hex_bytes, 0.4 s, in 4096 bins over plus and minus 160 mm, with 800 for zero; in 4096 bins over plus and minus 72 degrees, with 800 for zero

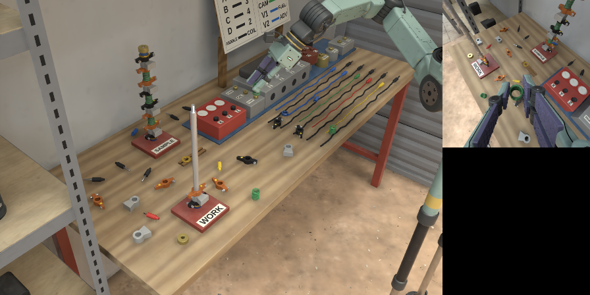R 107 652 1158, -62 77 -13, -20 0 98, 21. Base. Camera 1674, 0 61 79, 100 0 0

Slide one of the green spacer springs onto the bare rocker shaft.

C9A4DC8E27B3809860D7E800800800
